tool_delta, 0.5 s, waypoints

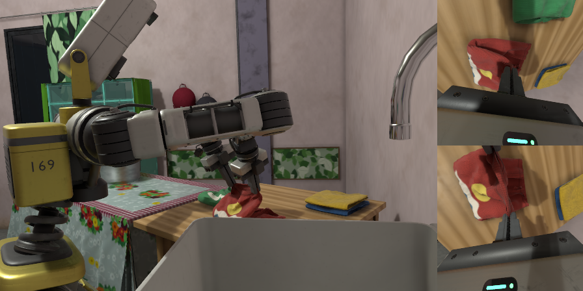R 102 274 1085, 19 90 39, 76 -38 53, 4. L 30 274 1188, 40 91 7, 77 -38 52, 3. Base. Camera 400, -1 12 99, 100 5 0

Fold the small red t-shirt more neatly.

R492515541493500499498 L508516541493500501497 B500500500
